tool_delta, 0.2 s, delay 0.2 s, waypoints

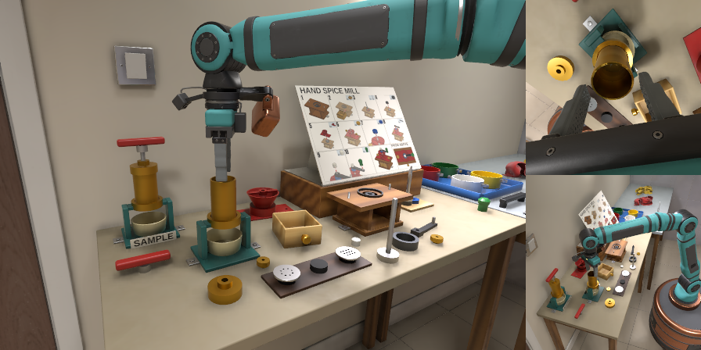R -77 157 594, 0 100 0, 0 0 100, 60. Camera 344, 0 27 96, 100 -1 0

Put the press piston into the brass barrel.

R382496465500500441500
